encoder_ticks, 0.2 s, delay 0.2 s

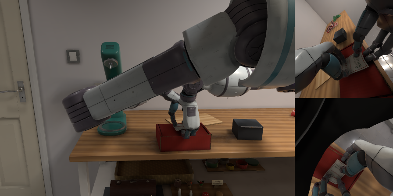R joints 76 0 -92 103 57 -94 -83, 471 255 111, 74 8 -67, -66 -6 -75, 21, tips 21 39 153, 30 82 154, 6 79 154. L joints 37 59 -37 109 89 -65 -49, 562 269 98, 7 -1 -100, -21 98 -2, 29, tips 24 -34 153, 30 -84 155, 6 -83 155. Torso joints 563. Base. Camera -494 439 506, 97 -1 -26, -1 -100 -1
2916,2043,999,3221,2696,980,1103,21,21,39,153,30,82,154,6,79,154,2471,2724,1626,3283,3057,1312,1488,29,24,-34,153,30,-84,155,6,-83,155,563,0,0,2048

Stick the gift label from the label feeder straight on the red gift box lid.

2924,2032,1010,3275,2712,937,1152,17,21,39,153,30,77,155,6,77,154,2468,2724,1628,3280,3062,1317,1475,31,20,-32,154,30,-83,154,6,-83,155,562,0,0,2048
